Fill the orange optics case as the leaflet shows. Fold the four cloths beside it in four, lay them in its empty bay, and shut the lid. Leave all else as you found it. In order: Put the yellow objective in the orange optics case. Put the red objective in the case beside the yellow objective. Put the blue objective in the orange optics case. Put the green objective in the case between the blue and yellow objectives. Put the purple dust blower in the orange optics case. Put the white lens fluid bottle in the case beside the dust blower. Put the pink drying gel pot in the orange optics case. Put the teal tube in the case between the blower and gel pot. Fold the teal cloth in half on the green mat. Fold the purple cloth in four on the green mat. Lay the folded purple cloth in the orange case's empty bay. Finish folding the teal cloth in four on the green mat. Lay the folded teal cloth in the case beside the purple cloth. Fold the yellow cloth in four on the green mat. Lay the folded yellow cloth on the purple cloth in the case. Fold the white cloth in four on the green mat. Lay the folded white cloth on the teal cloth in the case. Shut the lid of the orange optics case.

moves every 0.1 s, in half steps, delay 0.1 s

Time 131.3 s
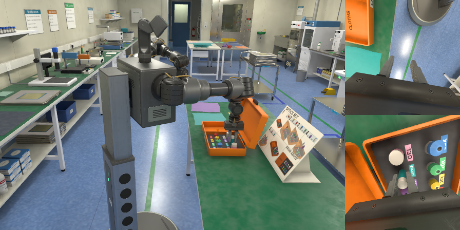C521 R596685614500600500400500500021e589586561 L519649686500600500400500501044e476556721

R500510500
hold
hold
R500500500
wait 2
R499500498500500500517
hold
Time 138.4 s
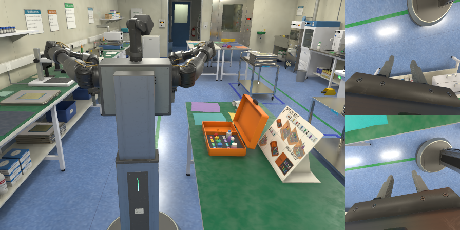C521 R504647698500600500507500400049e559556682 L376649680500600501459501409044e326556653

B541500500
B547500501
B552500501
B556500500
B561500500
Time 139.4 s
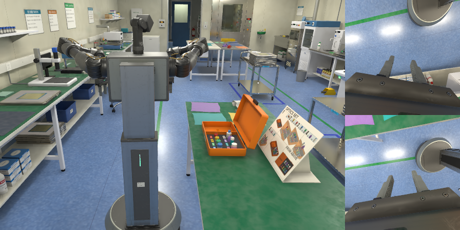C521 R500648759500600500507500400049e555556740 L371650740500600500459500409044e322556711

B573500501
B573500500
B572500500
B571500500
B568500500
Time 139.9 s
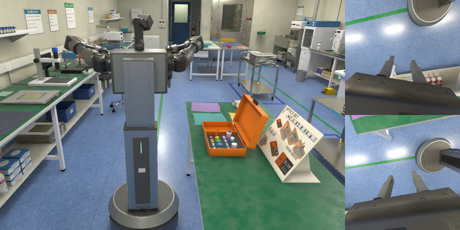C521 R497648798500600500507500400049e552556780 L368650780500600500459500409044e319556751

B566500500
B563500501
B559500501
B556500500
B551500500
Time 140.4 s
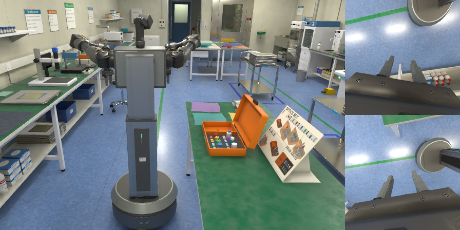C521 R494648830500600500507500400049e549556815 L366650811500600500460500409044e316556785

B546500500
B541500500
B533500500
B527500501
L500498496500500500500 B522500500
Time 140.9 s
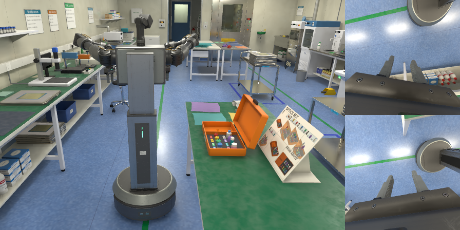C521 R493648855500600500507500400049e547556839 L364650836500600500460500409044e314556809

L500498496 B515500500
B508500500
B503500499
B501500494
B501500488
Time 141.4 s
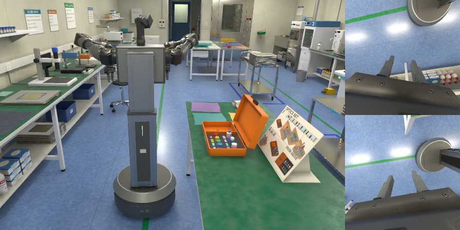C521 R492648861500600500507500400049e547556846 L364650842500600500459500409044e314556816

B501500481
B502500474
L503500503 B503500468
B504500462
R502500499 B505500457
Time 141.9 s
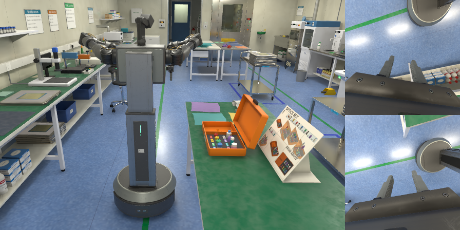C521 R503648857500600500498500400049e555556839 L373650850500600500451500413044e320556827

R502500499 B505500450
B505500446
R504500498 B506500441
B507500436
B507500431
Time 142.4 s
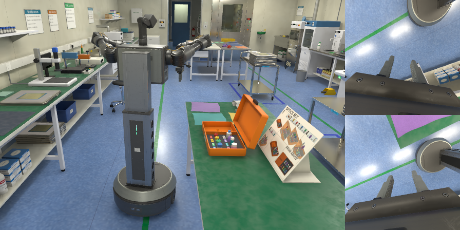C521 R526648846500600500478500402049e572556819 L397650865500600500435500424044e339556852

L503500501 B508499428
B508499425
B508499422
B508499419
B509499418
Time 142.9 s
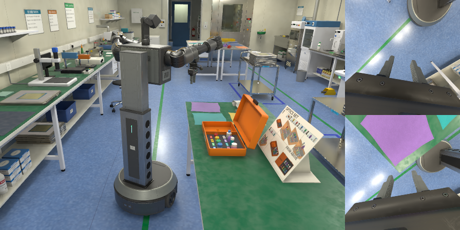C521 R553648824500600500452500412049e589556786 L434650878500600500416500445044e375556882

B509499415
B509499416
B509499414
B509499416
B508499416
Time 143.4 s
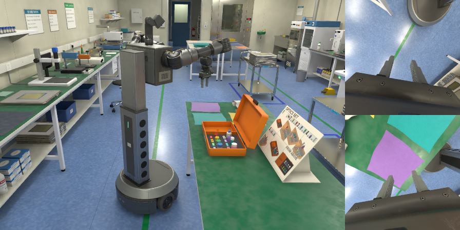C521 R574648791500600500427500432049e597556743 L479650880500600500403500474044e423556902

B508499416
B508499418
B508499422
B508499424
B508499427
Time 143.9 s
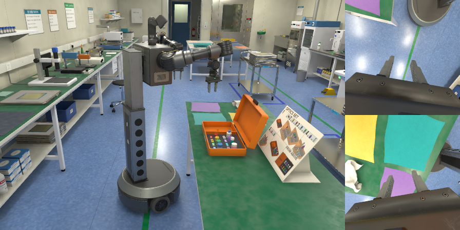C521 R584648754500600500410500457049e591556701 L521650867500600500400500505044e475556905

B507499431
B507499435
B506499439
B506499444
B505499450
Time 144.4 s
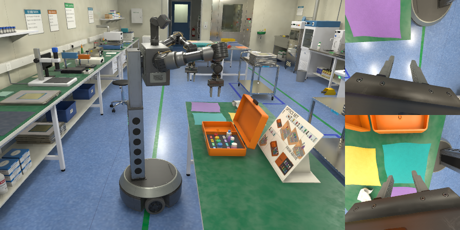C521 R584648723500600500402500481049e577556670 L550650849500600500404500530044e516556896

B504499455
B504499461
R499498503 L496498502 B503499466
B502499473
L499500503 B502499479
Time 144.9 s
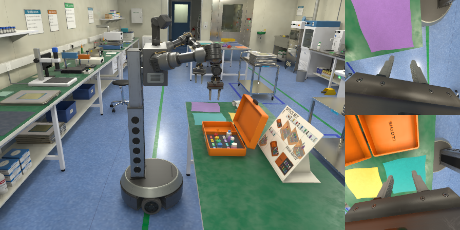C521 R580648705500600500400500496049e564556652 L565649834500600500410500544044e541556886

B502500486
R501500502 L499500503 B501500493
hold
hold
L498500501
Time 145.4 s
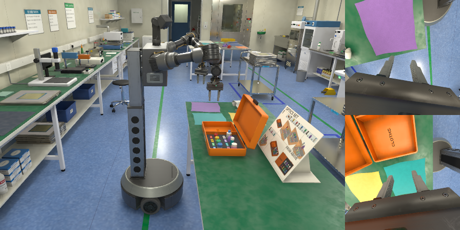C521 R579648701500600500400500500049e560556647 L569649831500600500412500547044e547556882

hold
R500500500
hold
hold
R503504501 L505504491500498500500
R506512504 L510510478500496500500
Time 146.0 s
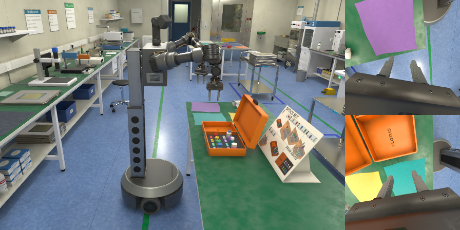C521 R578648701500600500400500500049e560556648 L569650831500600500412500547044e547556882

R514522507 L520520458500492500500
R521530508500500500497 L529528443500488500497
R527538510 L534536430500486500500
R527542512 L538538423500484500500
R527542512 L537538422500484500500
